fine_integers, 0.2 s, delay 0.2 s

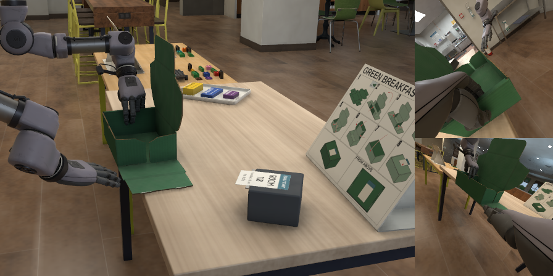R 150 -268 802, -2 28 -96, 83 54 14, 30, tips 55 104 74, 30 143 97, 5 154 102, -20 144 97, -44 123 85. L 327 130 850, 1 -5 -100, -4 100 -5, 6, tips 15 -35 123, 21 -56 124, 5 -56 123, -12 -43 53, -28 -41 51. Base. Camera 157 -1343 1345, 26 90 -35, 96 -28 1
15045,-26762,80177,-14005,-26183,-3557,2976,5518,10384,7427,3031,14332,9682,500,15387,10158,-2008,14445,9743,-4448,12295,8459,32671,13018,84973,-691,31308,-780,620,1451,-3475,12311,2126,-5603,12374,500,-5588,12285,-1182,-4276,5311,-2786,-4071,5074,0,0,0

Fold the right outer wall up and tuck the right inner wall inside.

14440,-28325,74590,-15133,-26876,-5615,2935,5519,10384,7424,2980,14326,9692,500,15362,10118,-2014,14447,9761,-4418,12388,8332,31763,12822,83584,-779,31664,-884,0,1654,-4642,11946,2140,-5538,12353,500,-5424,12238,-1176,-4292,5550,-2765,-4078,5068,-1,-10,-3
